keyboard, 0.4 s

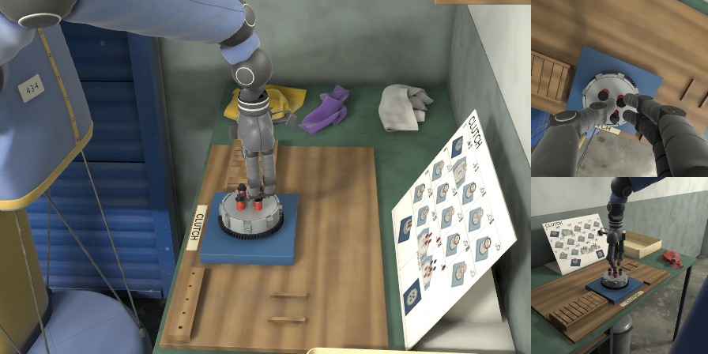R -42 865 1263, 0 100 0, 23 0 -97, 11, tips 0 -18 176, 15 16 178, -15 17 178. Base. Camera 1805, -2 56 83, 100 3 0

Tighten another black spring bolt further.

> a2 f9 s1 q36 x11 thumb 0 8 1 index 0 -7 1 middle 0 -8 0
